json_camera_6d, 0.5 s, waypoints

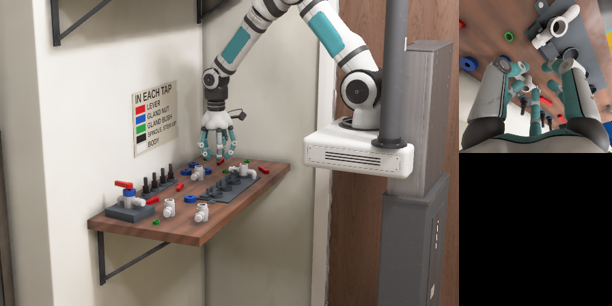R -42 4 2277, 1 97 26, -43 24 -87, 46, tips 0 -31 147, 30 -10 147, 18 25 147, -18 25 147, -30 -10 147. Base. Camera 666, 0 -97 -25
{"arm": {"position": [-0.042, 0.004, 2.277], "rotation": [0.903, 0.103, -0.417, -0.430, 0.236, -0.872], "gripper": 0.046, "thumb": [0.000, -0.031, 0.147], "index": [0.030, -0.010, 0.147], "middle": [0.018, 0.025, 0.147], "ring": [-0.018, 0.025, 0.147], "little": [-0.030, -0.010, 0.147]}, "base": [0.000, 0.000, 0.000]}

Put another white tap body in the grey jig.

{"arm": {"position": [-0.100, 0.015, 2.275], "rotation": [0.955, 0.078, -0.285, -0.295, 0.246, -0.923], "gripper": 0.046, "thumb": [0.000, -0.031, 0.147], "index": [0.030, -0.010, 0.147], "middle": [0.017, 0.025, 0.147], "ring": [-0.019, 0.026, 0.147], "little": [-0.030, -0.009, 0.147]}, "base": [0.000, 0.000, 0.000]}
